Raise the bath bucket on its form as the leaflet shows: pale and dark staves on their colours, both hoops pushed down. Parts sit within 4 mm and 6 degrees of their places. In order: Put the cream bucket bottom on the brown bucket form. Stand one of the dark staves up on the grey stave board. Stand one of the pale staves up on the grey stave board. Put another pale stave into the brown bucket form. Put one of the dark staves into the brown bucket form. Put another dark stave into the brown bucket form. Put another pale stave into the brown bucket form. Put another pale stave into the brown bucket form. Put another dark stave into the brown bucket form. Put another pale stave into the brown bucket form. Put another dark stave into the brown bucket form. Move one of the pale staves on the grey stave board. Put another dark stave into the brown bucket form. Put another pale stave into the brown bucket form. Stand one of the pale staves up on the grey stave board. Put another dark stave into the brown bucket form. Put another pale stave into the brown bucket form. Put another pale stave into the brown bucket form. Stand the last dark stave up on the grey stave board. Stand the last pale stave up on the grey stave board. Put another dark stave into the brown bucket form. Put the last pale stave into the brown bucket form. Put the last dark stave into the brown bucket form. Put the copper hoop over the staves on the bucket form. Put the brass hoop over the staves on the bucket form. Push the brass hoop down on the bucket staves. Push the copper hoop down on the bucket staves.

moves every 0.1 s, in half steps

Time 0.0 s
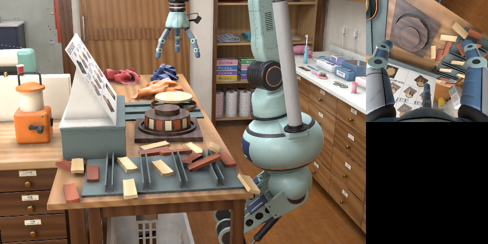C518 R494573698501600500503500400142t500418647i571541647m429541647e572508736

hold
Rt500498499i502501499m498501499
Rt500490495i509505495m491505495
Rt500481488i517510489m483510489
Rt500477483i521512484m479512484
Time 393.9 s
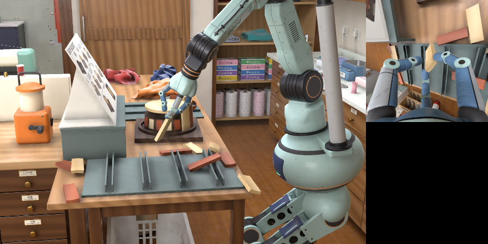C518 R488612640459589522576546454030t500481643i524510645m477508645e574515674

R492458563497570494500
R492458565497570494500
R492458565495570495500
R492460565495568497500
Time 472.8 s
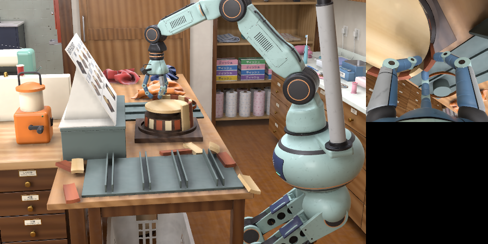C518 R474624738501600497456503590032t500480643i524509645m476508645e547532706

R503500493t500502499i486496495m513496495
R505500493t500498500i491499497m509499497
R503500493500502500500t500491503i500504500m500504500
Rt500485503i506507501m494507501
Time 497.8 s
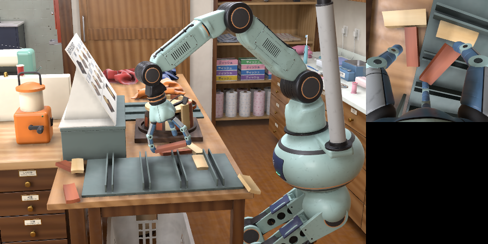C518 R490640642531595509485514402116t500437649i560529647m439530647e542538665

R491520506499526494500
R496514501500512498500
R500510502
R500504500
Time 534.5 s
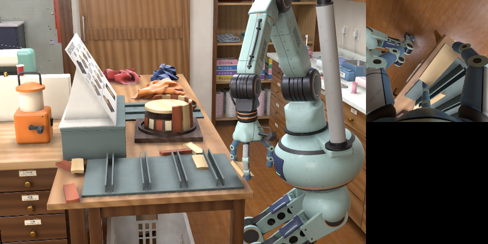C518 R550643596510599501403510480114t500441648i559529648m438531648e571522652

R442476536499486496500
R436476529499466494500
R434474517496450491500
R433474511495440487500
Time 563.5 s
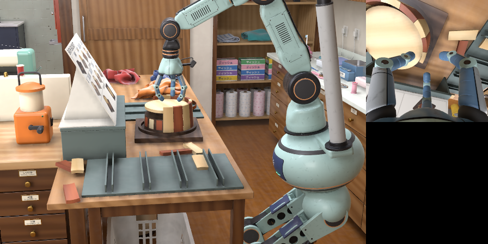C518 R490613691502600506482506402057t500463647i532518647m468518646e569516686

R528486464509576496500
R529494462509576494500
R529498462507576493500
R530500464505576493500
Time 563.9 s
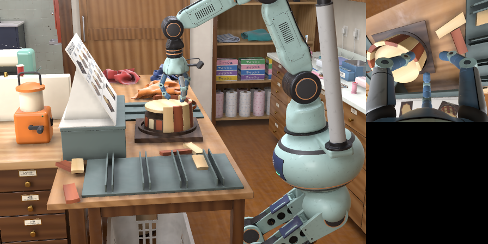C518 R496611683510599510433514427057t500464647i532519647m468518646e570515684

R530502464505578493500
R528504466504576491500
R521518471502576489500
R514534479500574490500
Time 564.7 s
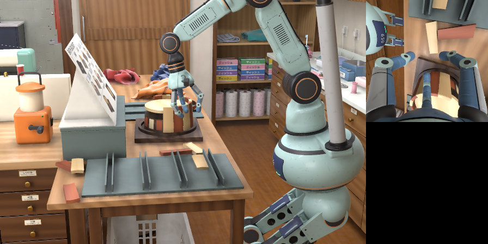C518 R505623672527596491409528530057t500464647i532519647m468518646e563519684

R511554492494572491500
R510556490495574493500
R511554492493572493500
R511552492493570493500
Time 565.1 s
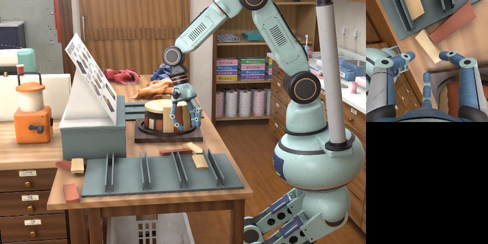C518 R507635670523593473440536571057t500464647i532519647m468518646e559521686

R507542495493552497500
R505530495496532499500
R504518497498514500500
R502508500
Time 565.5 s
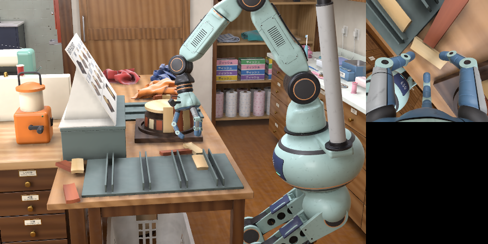C518 R508642669516592464462539584057t500464647i532519647m468518646e558522687

R500504500
R500502500500500500500
R500500500
hold
hold
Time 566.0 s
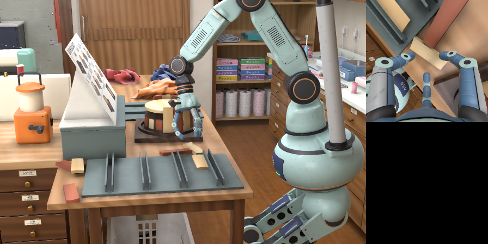C518 R508643669516592464462539584057t500464647i532519647m468518646e558522687

hold
R498502500
R498506500
R498510500500498500500
R500512500
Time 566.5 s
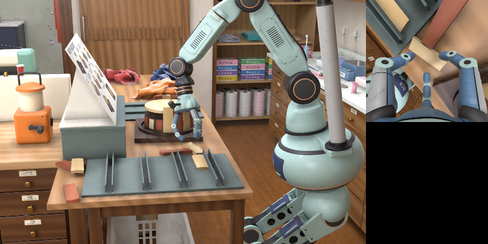C518 R508644669516592464461539584057t500464647i532519647m468518646e557522688

R500512500
R500512500
R498512500500498500500
R498512500
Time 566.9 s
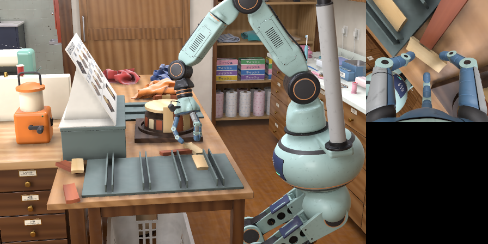C518 R507647669517592464461539583057t500464647i532519647m468518646e555524688

R500510500
R500510500
R500510500
R500510500
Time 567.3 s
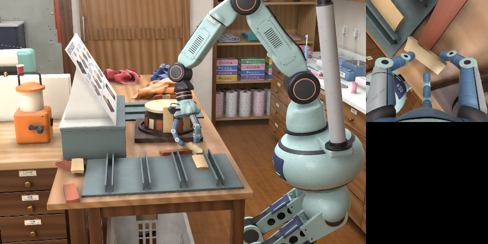C518 R508649669517592465461539583057t500464647i532519647m468518646e553525688

R500510500
R500510500
R500508500
R500506500
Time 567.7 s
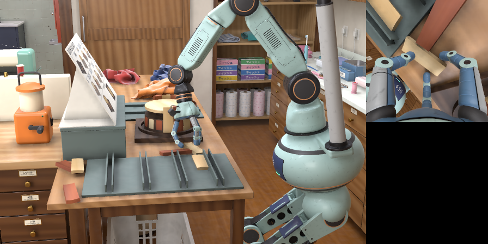C518 R508651669517592465461539583057t500464647i532519647m468518646e552526688

R500506500
R500506500
R500504500
R500500500
Rm500501500
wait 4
Rt500506500i495497500m505497500
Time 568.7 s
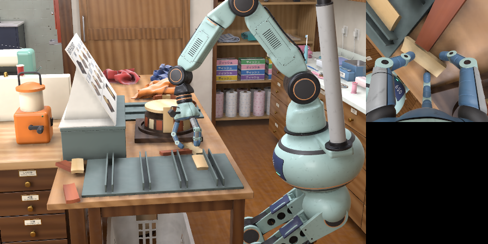C518 R508652669517592465461539583057t500464647i532518647m468518646e552526688

R500502500t500512500i490494500m510494500
Rt500512500i490494500m510494500
Rt500502500i496497500m504498500
Rt500503498i496498498m504498498
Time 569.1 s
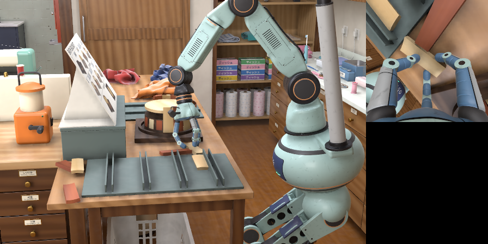C518 R508652669517592465461539583039t500474647i524513647m476513647e551526688

Rt500505497i491496496m509496496
Rt500509497i488494495m512494495
hold
Rt500503499
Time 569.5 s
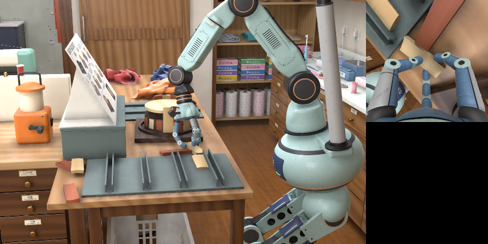C518 R507652669517592465461539583030t500482643i523511646m476511646e551526688

hold
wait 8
R502494498
R502484498
R500470498500498500500
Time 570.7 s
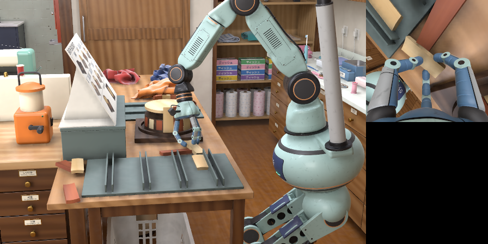C518 R508650669517592465461539583030t500482643i523510646m477510646e552525688

R500458498500494500500
R497460494502476502500
R493468487504454501500
R493476483504440501500
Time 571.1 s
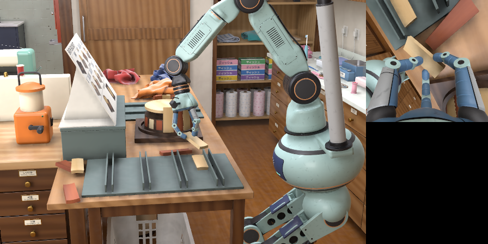C518 R507642667523593471441537572029t500482643i523509645m477509645e556523686

R492482481505436503500
R492482481505432505500
R492482481505432505500
R492484481503432506500
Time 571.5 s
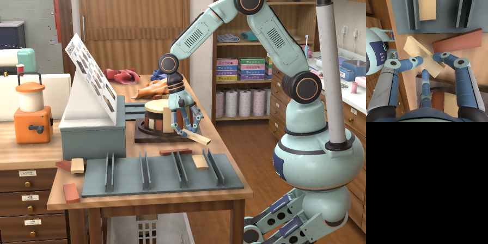C518 R505638664530595489412532535029t500482643i523509645m477509645e554524681

R492484481503432506500
R493484483503432506500
R492484481501432506500
R494488479499432506500
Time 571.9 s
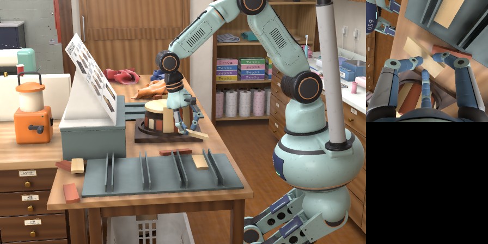C518 R504635660528596504405528487029t500482643i523509645m477509645e555524677

R493492477499434506500
R491496477499434506500
R491500477499434506500
R491500477497434507500
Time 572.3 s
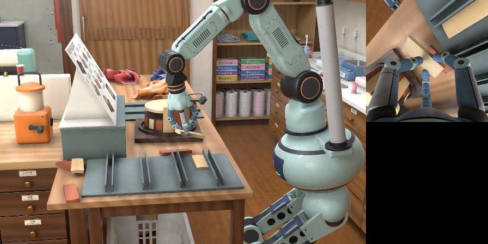C518 R502634656518597515422523442029t500482643i523509645m477509645e557524673

R491500477497434505500
R491500477495434505500
R493500477495432505500
R493498477494434503500
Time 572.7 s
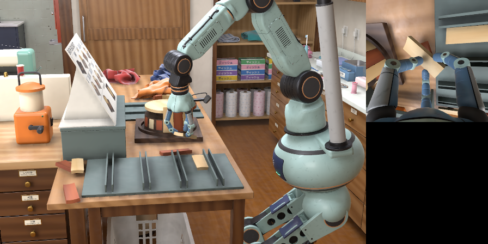C518 R500634651506598518459519410029t500482643i523509645m477509645e559522672

R491500477494434503500
R492500479494432503500
R492500479494432501500
R491498477494434499500
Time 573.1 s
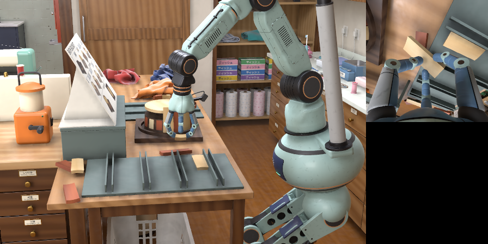C518 R497634646497599514508514401029t500482643i523509645m477509645e561521671

R491500477494434499500
R492504479494432499500
R492506481494432499500
R490508482495432497500
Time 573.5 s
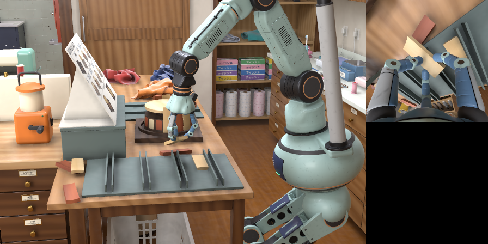C518 R496635641493600506555509417029t500482643i523509645m477509645e562521671

R490510482495432497500
R490512482495432495500
R490512482495432495500
R490512482497430494500
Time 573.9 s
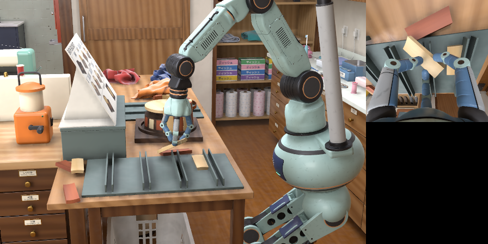C518 R493638637495600500589504455029t500482643i523509645m477509645e559523670

R492512481497434494500
R495512485497450496500
R496514491498468498500
R497512496500484498500
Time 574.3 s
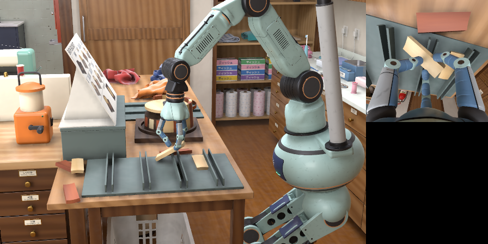C518 R492640634499600497599501486029t500482643i523509645m477509645e555525668

R498510498500494500500
R500506500
hold
hold
hold
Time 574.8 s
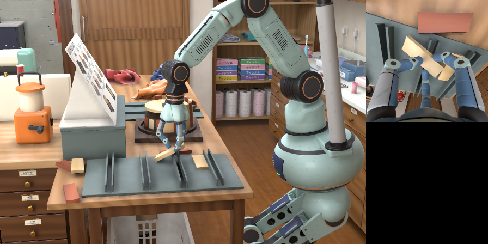C518 R492641634499600497599501487029t500482643i523509645m477509645e555526668

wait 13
R498502500
R498506500
R498508502
R498508502
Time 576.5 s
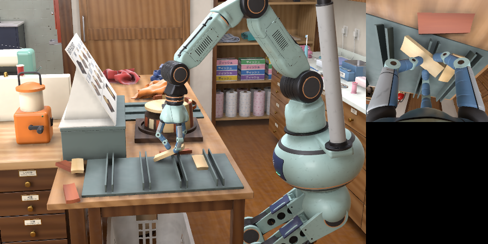C518 R492643634499600497599501487029t500482643i523509645m477509645e554526668

R498508500
R498508500
R500508500
R500506500
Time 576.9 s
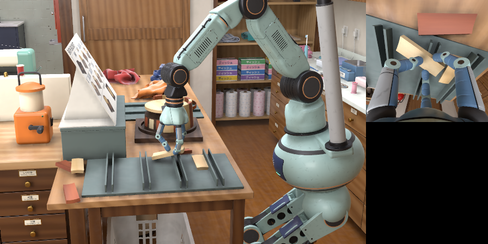C518 R492644634499600497599501487029t500482643i523509645m477509645e553527668

R500498500
hold
hold
hold
hold
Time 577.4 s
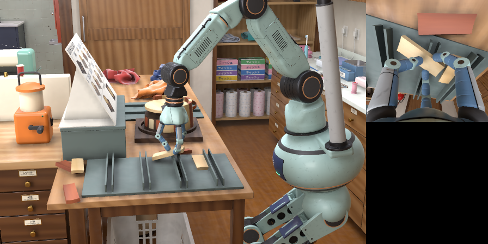C518 R492644634499600497599501487029t500482643i523509645m477509645e553527668

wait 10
Ri490498496
Rt500497501i492499498m508499498
Rt500490503i500504500m500504500
Rt500483503i507508501m493508501
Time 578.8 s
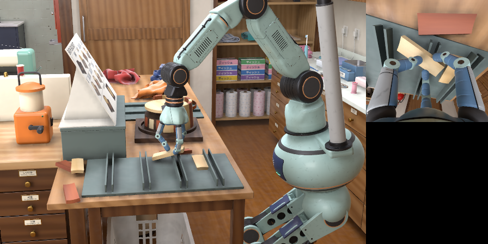C518 R492644634499600497599501487035t500476645i524510646m476511646e553527668

Rt500485502i509509501m492509501
Ri508508501m492507501
Ri504504500m496503500
Ri501501500
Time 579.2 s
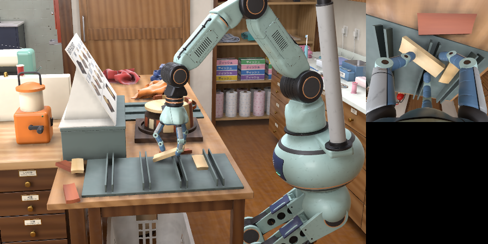C518 R492644634499600497599501487057t500464646i532519646m468519646e553527668

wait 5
R500498500
R500496500
R500486502
R500472502500502500500t500497500i502501500m498501500
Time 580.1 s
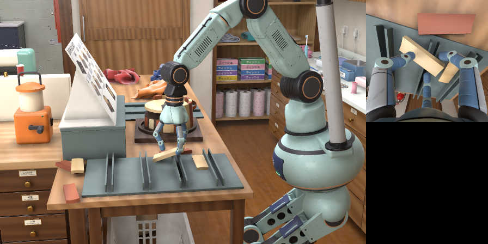C518 R492642634499600497599501487057t500464646i532518646m468519646e554526668

R501470516500516502500t500485500i513507500m487507500
R500480533502536508500t500474500i523513500m477513500
R500492551504552511500t500465500i530517500m470517500
R500502561505564513500t500474500i524514500m476514500
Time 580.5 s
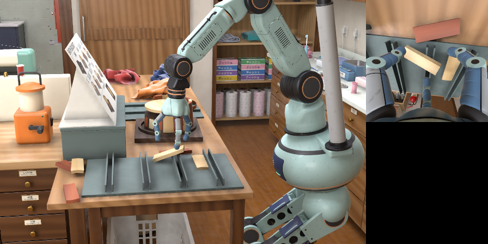C518 R492638641493600500593506464106t500438647i552530647m447530647e559523672

R498506564507570513500i517510499m484509499
R499506565509572513500t500493499
R499504565512572512500t500494500
R498506564514570509500
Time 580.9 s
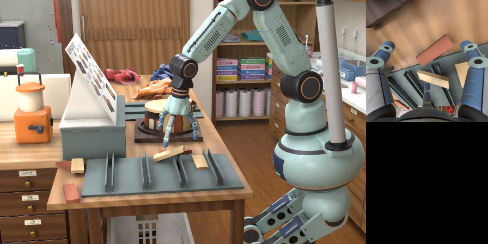C518 R491639656486598511561517423142t500421647i569540646m432539646e561521674

R497508549510554508500t500499500
R498510529507534505500t500502500
R499508515504516501500
R499506504
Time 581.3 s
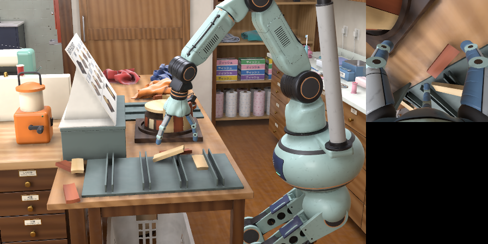C518 R491641663487597521536524410142t500420647i569540646m432539646e559522675

hold
hold
hold
R500510498t500501500i497498501m503499501
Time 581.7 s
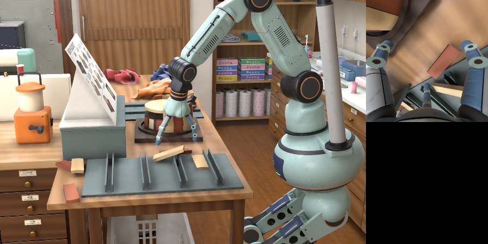C518 R491641663487597521536524410142t500421647i569540646m432539646e559522674

R497518496t500507502i490494503m510495503
R497526494500498500500t500503501i495497502m505497502
R497526496t500509502i489494503m511493503
R498520498t500498498i504502498m495502498
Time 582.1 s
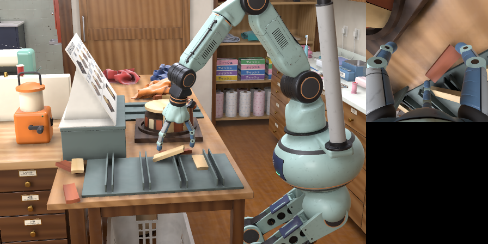C518 R490646663487597521537524410124t500428649i560535649m441534649e556524673

R498512500
Rt500495498
hold
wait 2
R500502500
